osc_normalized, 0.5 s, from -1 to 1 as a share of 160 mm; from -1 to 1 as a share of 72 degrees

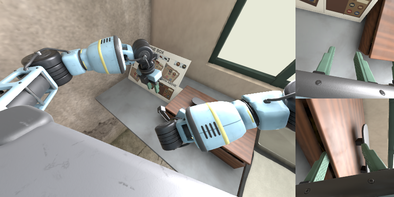R 472 -52 118, 79 -30 -53, 49 -19 85, 67. L 549 137 160, 13 -21 -97, -38 -91 15, 40. Base. Head 20 50. Camera 159 26 563, 60 22 -77, 34 -94 0

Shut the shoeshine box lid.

[-0.117, 0.044, -0.012, 0.005, 0.005, 0.001, -0.21, -0.062, -0.245, -0.025, -0.016, 0.000, 0.001, 1.00, 0.000, 0.000, 0.000, 0.000, 0.000]
